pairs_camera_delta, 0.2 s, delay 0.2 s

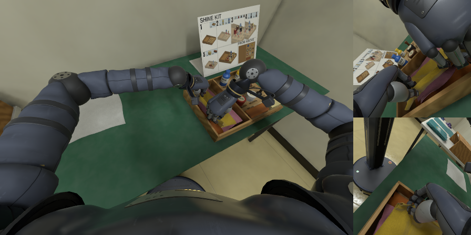R 178 7 544, 15 47 87, -89 45 -10, 0, tips 16 44 122, 22 57 125, 5 54 124, -13 52 122, -28 53 109. L 111 -110 619, 7 33 94, -88 46 -10, 0, tips 17 -40 126, 25 -52 126, 4 -48 125, -12 -47 121, -28 -49 110. Base. Head -3 57. Camera 524, 0 -54 -84

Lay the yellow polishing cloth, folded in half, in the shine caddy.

R: position x=-3 y=+1 z=+0 rotation rx=+0.2 ry=+0.3 rz=-0.2 thumb thumb_x=+1 thumb_y=+14 thumb_z=-6 index index_x=-1 index_y=-11 index_z=-4 middle middle_x=+0 middle_y=-3 middle_z=-2 ring ring_x=+0 ring_y=+0 ring_z=+0 little little_x=+0 little_y=+0 little_z=+0 | L: position x=-2 y=+1 z=+1 rotation rx=+0.2 ry=+0.3 rz=-0.1 thumb thumb_x=+0 thumb_y=-27 thumb_z=-10 index index_x=-6 index_y=+16 index_z=-7 middle middle_x=+1 middle_y=+5 middle_z=-3 ring ring_x=+0 ring_y=-1 ring_z=+0 little little_x=+0 little_y=+0 little_z=+0 | base forward=+0 left=+0 turn_left=+0.0 | head pan=-0.1 tilt=-0.1
